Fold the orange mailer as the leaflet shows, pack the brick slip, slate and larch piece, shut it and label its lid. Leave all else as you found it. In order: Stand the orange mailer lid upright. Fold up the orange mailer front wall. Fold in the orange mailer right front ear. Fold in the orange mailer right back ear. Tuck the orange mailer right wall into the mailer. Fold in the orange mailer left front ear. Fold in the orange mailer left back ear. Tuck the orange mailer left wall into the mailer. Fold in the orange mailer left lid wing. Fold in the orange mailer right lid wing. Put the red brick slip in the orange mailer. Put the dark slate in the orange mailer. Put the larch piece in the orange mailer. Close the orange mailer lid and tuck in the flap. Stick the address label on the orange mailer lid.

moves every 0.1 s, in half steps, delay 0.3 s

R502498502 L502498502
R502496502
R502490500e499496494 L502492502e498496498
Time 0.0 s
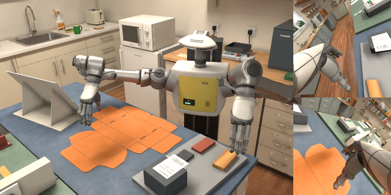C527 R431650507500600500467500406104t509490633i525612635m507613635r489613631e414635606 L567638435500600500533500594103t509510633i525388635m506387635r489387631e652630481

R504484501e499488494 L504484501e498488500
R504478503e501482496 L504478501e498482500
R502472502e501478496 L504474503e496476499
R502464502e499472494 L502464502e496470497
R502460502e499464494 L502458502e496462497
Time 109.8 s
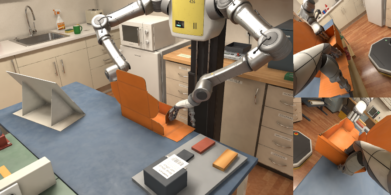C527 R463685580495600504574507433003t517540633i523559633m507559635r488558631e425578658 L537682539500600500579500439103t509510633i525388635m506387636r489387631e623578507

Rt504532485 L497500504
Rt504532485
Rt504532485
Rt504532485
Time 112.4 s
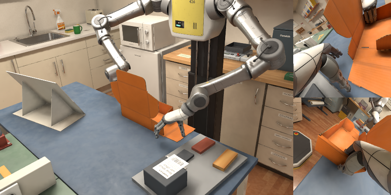C527 R464685580494600504574507433003t517540633i523559633m507559635r488558631e425578658 L515679508490599511599511499103t509510633i525387635m506388636r489387631e621590511

Rt504532485 L562506530470516507500
Rt504532485 L547508532473518506500
Rt504532485 L520506538475518504500
Rt504532485 L501506543477520502500
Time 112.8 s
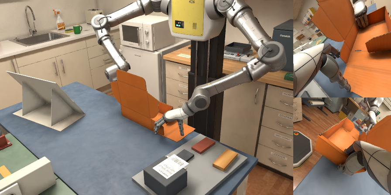C527 R464685580494600504574507433003t517540633i523559633m507559635r488558631e425578658 L520680515484599503598516488103t509510633i525387635m506388636r489387631e632596517

Rt504532485 L495506546478522500500
Rt504532485 L490504539484522497500
Rt504532485 L485498528496526489500
Rt504532485 L479494517505528485500i501500500
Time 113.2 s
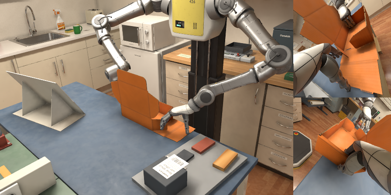C527 R464685580495600504574507433003t517540633i523559633m507559635r488558631e425578658 L524682522480597488595516472103t509510633i524387635m506388636r489387631e636601522

Rt504532485 L478492513507528481500
Rt504532485 L479492515507528481500
Rt504532485 L479490515507528481500m501499499
Rt504532485 L481492517504522487500m501498499
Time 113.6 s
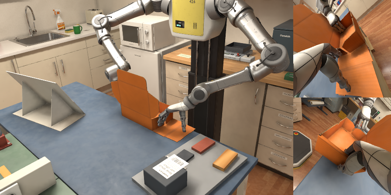C527 R464685580494600504574507433003t517540633i523559633m507559635r488558631e425578658 L520682527485598488588508454103t509510633i525388635m506388636r488387631e623591512

Rt504532485 L480496521494514497500
Rt504532485 L483502528489510506500
Rt504532485 L483504532486508510500
Rt504532485 L474506524486504510500
